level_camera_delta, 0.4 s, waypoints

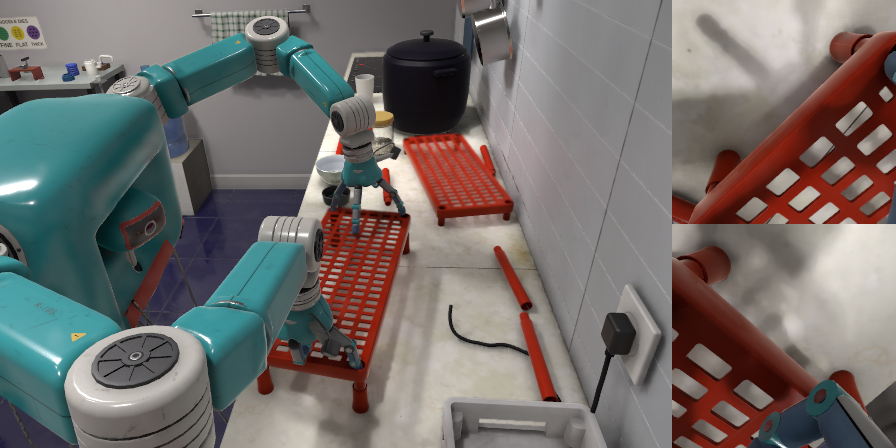R -73 557 519, 1 100 2, -96 0 27, 126, tips 0 -75 117, -17 0 79, 0 76 121, -100 0 104. L 36 544 924, 10 99 -2, 96 -11 -27, 126, tips 0 75 121, 97 0 107, 0 -75 122, -96 0 108. Base. Camera 637, -3 53 85, 100 6 0

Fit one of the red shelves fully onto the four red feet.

R499506499499500501497t500506502m499491503r500500500 L500484499501501505500t500498501i499500500m500500500r499500499 B500500500
